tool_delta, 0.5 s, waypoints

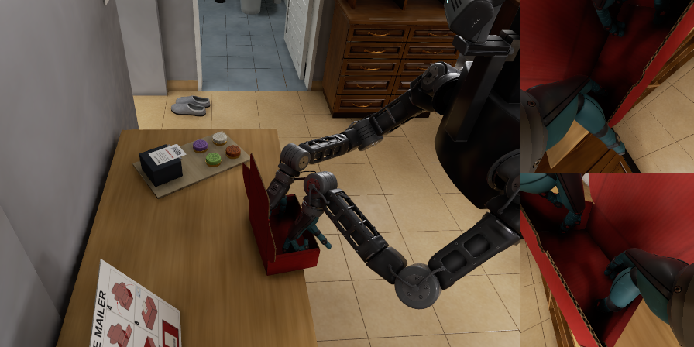R 88 1001 914, 3 100 -4, -72 -1 -69, 56, tips 17 14 124, 24 85 125, 8 85 125, -9 42 67. L 191 971 761, 43 83 -36, 90 -42 11, 96, tips 15 12 123, 24 -104 125, 8 -107 125, -11 -41 67. Base. Camera 1017, 3 66 75, 100 -5 0

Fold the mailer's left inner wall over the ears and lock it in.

R494484528503505500499t495500500i500499500m498499503r499496498 L491502510494497493500t500500500i500498500m490503500r503501498 B500500500
